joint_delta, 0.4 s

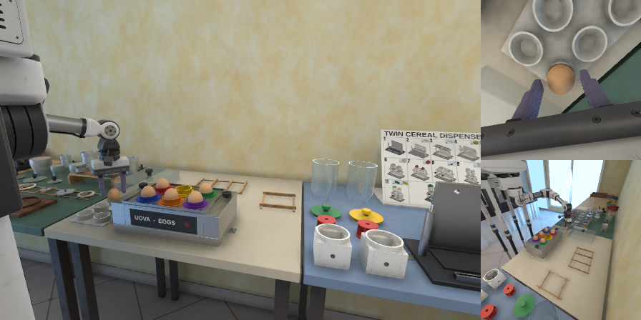R joints -78 94 101 108 90 78 98, 671 200 47, 0 1 -100, -79 62 0, 56. Torso joints 648. Base. Camera -29 -446 370, 94 23 -23, 24 -97 1

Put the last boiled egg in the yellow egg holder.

R500500500500500500500494 B500500500
